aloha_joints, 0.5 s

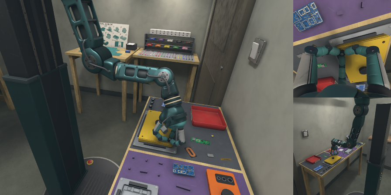R joints 6 9 83 -27 -62 -134, 477 -86 872, 0 0 -100, -70 71 0, 15, tips 0 -15 136, 14 8 136, -14 8 137. Torso joints 829. Base. Camera 463 -559 1305, -16 86 -48, 98 21 6
[0.104, 0.155, 1.441, -0.480, -1.074, -2.336, 0.10, 0.000, -0.015, 0.136, 0.014, 0.008, 0.136, -0.014, 0.008, 0.137, 0.829, 0.000, 0.000, 0.000]

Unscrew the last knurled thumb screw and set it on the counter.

[0.046, 0.386, 1.101, -0.671, -1.666, -1.317, 0.17, 0.000, -0.021, 0.137, 0.018, 0.011, 0.136, -0.019, 0.011, 0.137, 0.829, 0.000, 0.000, 0.000]
